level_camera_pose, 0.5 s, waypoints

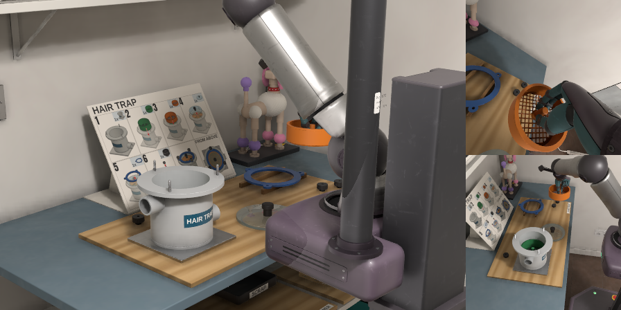R 201 465 1740, 0 100 0, 78 0 62, 8, tips 15 35 124, 24 57 125, 6 58 125, -10 41 56, -22 42 51. Base. Camera 685, 0 29 96, 100 0 0
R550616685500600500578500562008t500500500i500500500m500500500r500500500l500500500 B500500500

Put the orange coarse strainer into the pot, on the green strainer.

R527609669500600500562500579000t501509497i499496499m500495498r500502499l501500500
